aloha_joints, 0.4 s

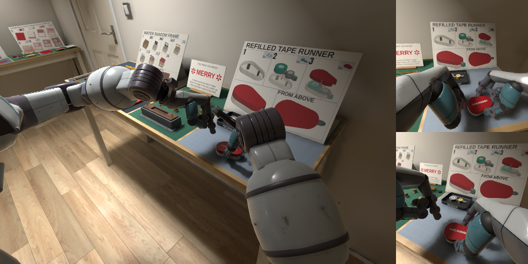R joints 81 31 -45 120 -130 77 -122, 678 61 28, -14 47 -87, 96 27 -1, 23, tips 21 28 153, 22 87 154, 9 55 79. L joints 89 62 -53 136 46 -74 96, 655 139 74, 14 -50 -85, -96 -28 1, 0, tips 30 -54 100, 26 -60 154, 8 -55 93. Torso joints 291. Camera 298 -318 466, 46 69 -57, 80 -60 -7
[1.560, 1.074, -0.919, 2.377, 0.809, -1.286, 1.670, 0.00, 0.030, -0.054, 0.100, 0.026, -0.060, 0.154, 0.008, -0.055, 0.093, 1.416, 0.534, -0.789, 2.092, -2.274, 1.349, -2.127, 0.19, 0.021, 0.028, 0.153, 0.022, 0.087, 0.154, 0.009, 0.055, 0.079, 0.291]

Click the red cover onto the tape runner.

[1.559, 1.074, -0.919, 2.377, 0.809, -1.286, 1.670, 0.00, 0.030, -0.055, 0.100, 0.026, -0.059, 0.154, 0.008, -0.055, 0.093, 1.413, 0.535, -0.791, 2.092, -2.277, 1.344, -2.128, 0.20, 0.021, 0.027, 0.153, 0.021, 0.087, 0.154, 0.009, 0.055, 0.078, 0.291]
